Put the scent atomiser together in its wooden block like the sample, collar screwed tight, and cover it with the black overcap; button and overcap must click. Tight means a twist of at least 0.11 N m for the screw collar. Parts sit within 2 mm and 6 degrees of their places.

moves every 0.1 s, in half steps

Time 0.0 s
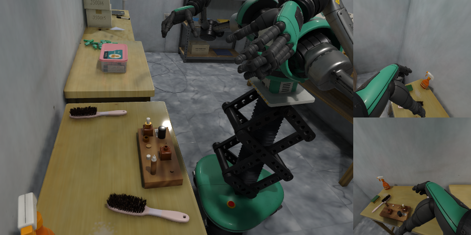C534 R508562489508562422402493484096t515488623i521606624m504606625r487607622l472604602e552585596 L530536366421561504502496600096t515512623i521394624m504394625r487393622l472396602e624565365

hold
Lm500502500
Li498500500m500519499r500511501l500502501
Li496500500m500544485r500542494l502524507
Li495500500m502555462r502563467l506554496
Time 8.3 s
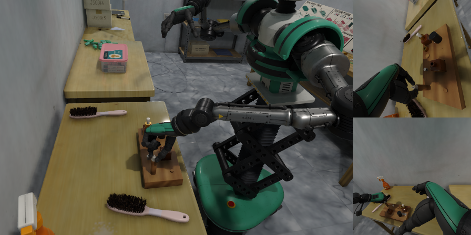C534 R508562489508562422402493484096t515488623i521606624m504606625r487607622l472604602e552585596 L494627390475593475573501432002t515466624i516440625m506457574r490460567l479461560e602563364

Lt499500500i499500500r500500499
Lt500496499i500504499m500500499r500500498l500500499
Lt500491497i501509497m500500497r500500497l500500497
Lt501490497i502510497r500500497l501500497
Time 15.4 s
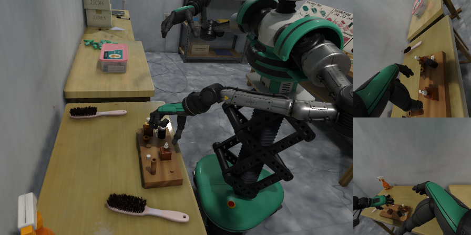C534 R508562489508562422401493484096t515488623i521606624m504606625r487607622l472604602e552585596 L500622412475595483575508435073t515495625i523409625m506406625r490460566l478461560e604561363

L474498525513462493500t500489500i500512500m500512500
L472496525513462493500t500486500i500513500m500512500
L473498527513462493500t500487500i500512500m500512500
L474498525514462494500t500490500i500512500m500512500
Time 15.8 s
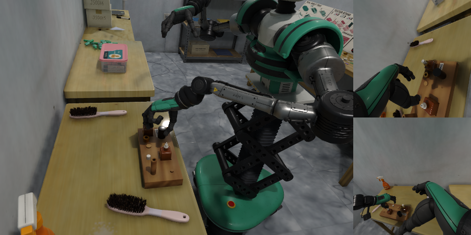C534 R508562489508562422401493484096t515488623i521606624m504606625r487607622l472604602e552585596 L495622417485598487591508459042t515480625i523424625m506421625r490460566l478461560e595567365

L473498524513462493500t500498500i500505500m500511500
L473498524513464493500t500498500i500504500m500505500
L473498527513464493500t500500499i500501500m500499500
L474498525513462493500t501495499i500503500m500501500r500499499l501500499
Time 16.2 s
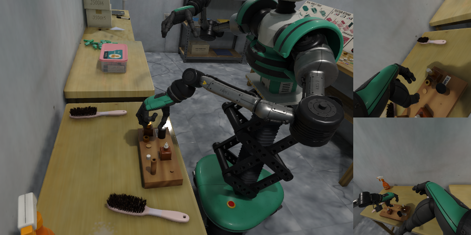C534 R508562489508562422401493484096t515488623i521606624m504606625r487607622l472604602e552585596 L490622423494600494599505485034t515477624i523430625m506427625r490460566l478461560e587573369

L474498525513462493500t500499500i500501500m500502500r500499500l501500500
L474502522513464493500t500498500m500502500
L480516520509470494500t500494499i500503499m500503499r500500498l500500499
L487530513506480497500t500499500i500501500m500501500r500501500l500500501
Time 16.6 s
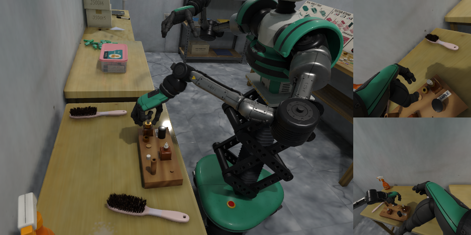C534 R508562489508562422401493484096t515488623i521606624m504606625r487607622l472604602e552585596 L486624427500600501600500509026t515473624i523432625m506431625r490460565l479461559e578579374

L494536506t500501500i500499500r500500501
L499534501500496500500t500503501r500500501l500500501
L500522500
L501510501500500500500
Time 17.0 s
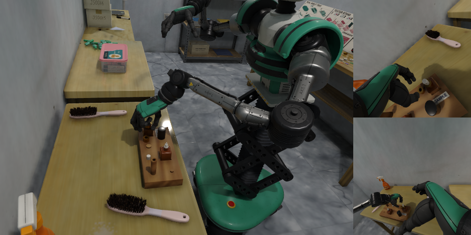C534 R508562489508562422402493484096t515488623i521606624m504606625r487607622l472604602e552585596 L485630428500600501599500512030t515475624i523431625m506431625r490460566l479461560e577582376

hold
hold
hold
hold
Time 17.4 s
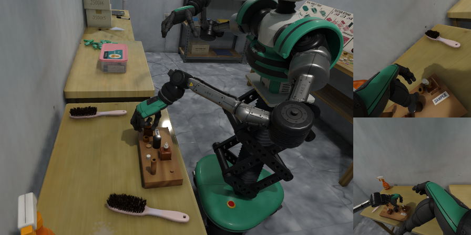C534 R508562489508562422402493484096t515488623i521606624m504606625r487607622l472604602e552585596 L485630428500600502599500511030t515475624i523431625m506431625r490460566l479461560e577582376

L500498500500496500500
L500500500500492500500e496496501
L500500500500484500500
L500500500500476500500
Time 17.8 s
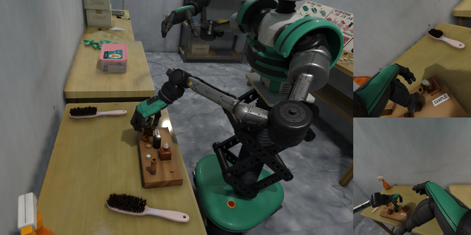C534 R508562489508562422402493484096t515488623i521606624m504606625r487607622l472604602e552585596 L485630428500600502598500520030t515475624i523431625m506431625r490460566l479461560e576582376

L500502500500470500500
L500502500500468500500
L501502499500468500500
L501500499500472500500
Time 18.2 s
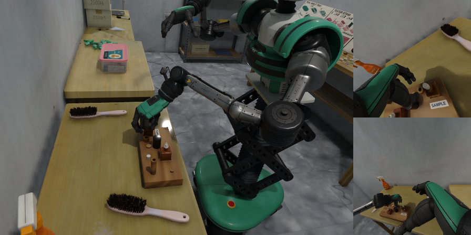C534 R508562489508562422401493484096t515488623i521606624m504606625r487607622l472604602e552585596 L485630428500600502591499541030t515475624i523431625m506431625r490460566l479461560e573584379

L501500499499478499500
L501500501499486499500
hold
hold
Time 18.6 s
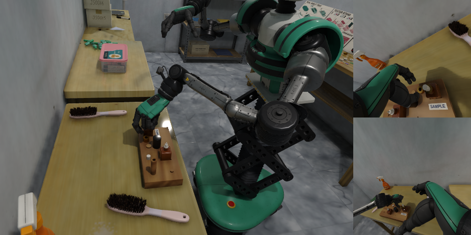C534 R508562489508562422402493484096t515488623i521606624m504606625r487607622l472604602e552585596 L485630428500600502587499549030t515475624i523431625m506431625r490460566l479461560e572586381

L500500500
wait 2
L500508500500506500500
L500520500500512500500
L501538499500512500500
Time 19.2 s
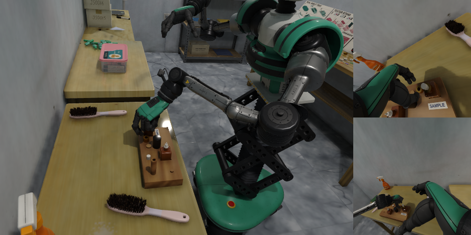C534 R508562489508562422402493484096t515488623i521606624m504606625r487607622l472604602e552585596 L485633428500600501590499544030t515475624i523431625m506431625r490460566l479461560e572586381

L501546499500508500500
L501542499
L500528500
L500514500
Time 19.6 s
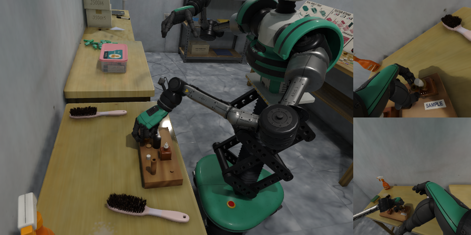C534 R508562489508562422401493484096t515488623i521606624m504606625r487607622l472604602e552585596 L485641428501600502591499542030t515475624i523431625m506431625r490460566l479461560e574588381

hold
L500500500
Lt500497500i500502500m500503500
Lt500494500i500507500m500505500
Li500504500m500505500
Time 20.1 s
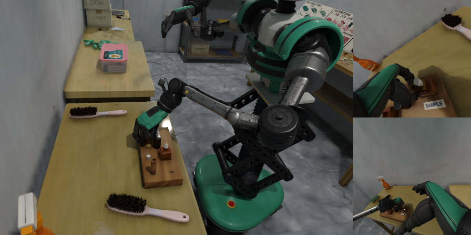C534 R508562489508562422402493484096t515488623i521606624m504606625r487607622l472604602e552585596 L485641428501600502591499542022t515472624i523435625m506434625r490460566l479461560e574589381

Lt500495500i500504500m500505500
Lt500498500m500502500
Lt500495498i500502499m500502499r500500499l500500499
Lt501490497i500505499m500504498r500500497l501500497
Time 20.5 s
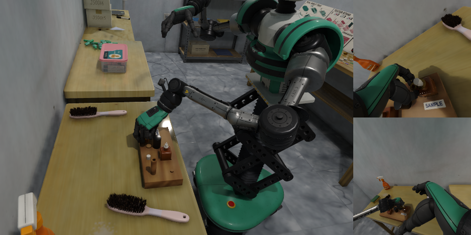C534 R508562489508562422402493484096t515488623i521606624m504606625r487607622l472604602e552585596 L485641428501600502591499542017t515469624i524436625m506437625r490460565l478461559e574589381

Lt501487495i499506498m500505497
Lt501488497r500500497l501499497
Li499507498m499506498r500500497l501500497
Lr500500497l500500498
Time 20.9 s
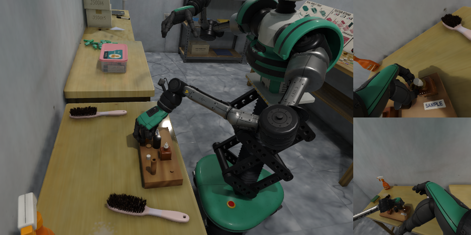C534 R508562489508562422402493484096t515488623i521606624m504606625r487607622l472604602e552585596 L485641428500600502591499542015t516468624i524437625m506438624r490460561l479461555e574589381

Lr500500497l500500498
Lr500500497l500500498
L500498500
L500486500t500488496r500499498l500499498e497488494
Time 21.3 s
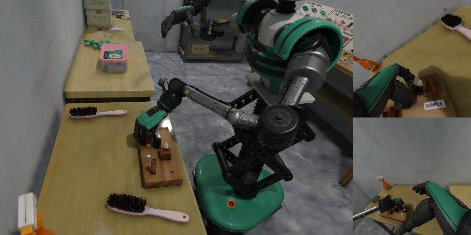C534 R508562489508562422402493484096t515488623i521606624m504606625r487607622l472604602e552585596 L485641428501600502591499542015t515468624i524437625m506438624r490460558l479461553e574589381

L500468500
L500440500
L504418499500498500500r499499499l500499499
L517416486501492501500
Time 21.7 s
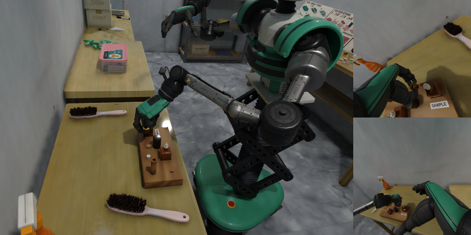C534 R508562489508562422402493484096t515488623i521606624m504606625r487607622l472604602e552585596 L486628427500600501590500543015t515467624i524437625m505438625r490459557l478459552e573585380

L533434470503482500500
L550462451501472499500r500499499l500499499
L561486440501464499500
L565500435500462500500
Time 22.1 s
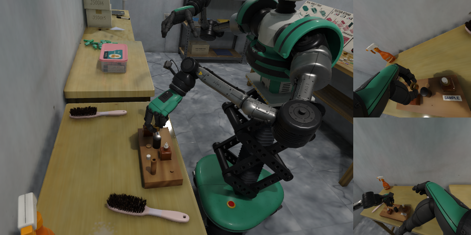C534 R508562489509562422402493484096t515488623i521606624m504606625r487607622l472604602e552585596 L496621417499600503580499561015t515467624i524437625m505438625r490458556l478458551e579580374

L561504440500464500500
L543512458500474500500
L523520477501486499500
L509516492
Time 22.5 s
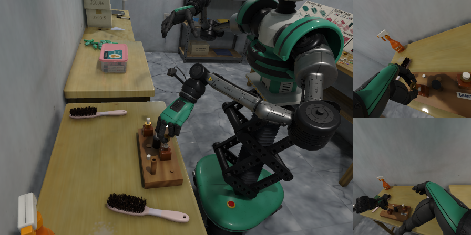C534 R508562489508562422402493484096t515488623i521606624m504606625r487607622l472604602e552585596 L503624409499600503569498572015t515467624i524437625m505438625r490458556l478458551e587577370

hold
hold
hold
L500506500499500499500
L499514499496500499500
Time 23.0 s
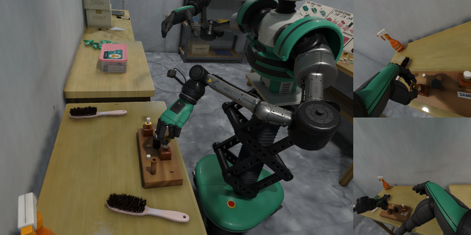C534 R508562489508562422402493484096t515488623i521606624m504606625r487607622l472604602e552585596 L503625409500600503569498572015t515467624i524437625m505438625r490458556l478458551e587577370

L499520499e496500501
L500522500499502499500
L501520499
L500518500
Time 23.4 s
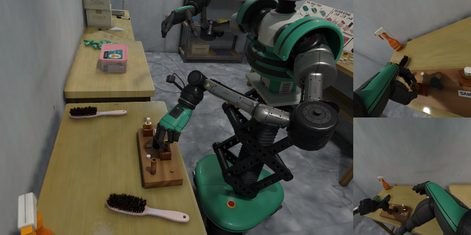C534 R508562489508562422402493484096t515488623i521606624m504606625r487607622l472604602e552585596 L503629408501600501570499572015t515467624i524437625m505438625r490458556l478458551e587578370

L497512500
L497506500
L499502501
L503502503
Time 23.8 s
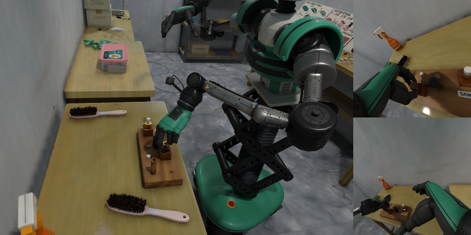C534 R508562489508562422402493484096t515488623i521606624m504606625r487607622l472604602e552585596 L503631409500600501570499572015t515467624i524437625m505438625r490458556l478458551e587579371

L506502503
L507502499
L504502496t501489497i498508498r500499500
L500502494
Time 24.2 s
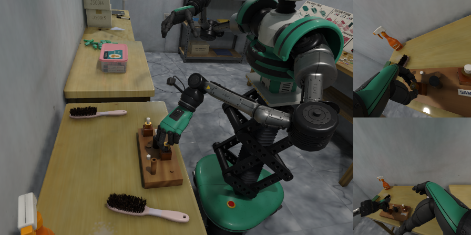C534 R508562489508562422401493484096t515488623i521606624m504606625r487607622l472604602e552585596 L504631408500600501570499572015t515468624i523437625m505438625r490457556l478458551e588578370

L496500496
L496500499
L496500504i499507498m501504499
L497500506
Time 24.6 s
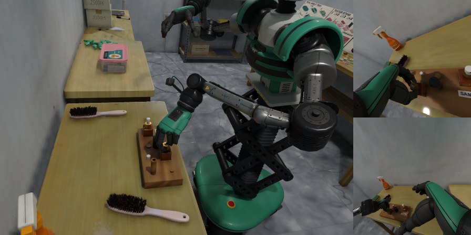C534 R508562489508562422401493484096t515488623i521606624m504606625r487607622l472604602e552585596 L503631409501600502570499572015t515468624i523437625m506438625r490457556l478458551e587579371

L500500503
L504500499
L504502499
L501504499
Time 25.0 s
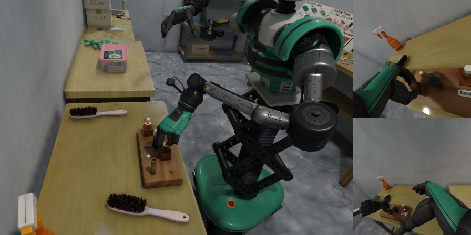C534 R508562489508562422402493484096t515488623i521606624m504606625r487607622l472604602e552585596 L503632408500600501570499572016t515468624i523437625m507438625r490457556l478458551e587579371

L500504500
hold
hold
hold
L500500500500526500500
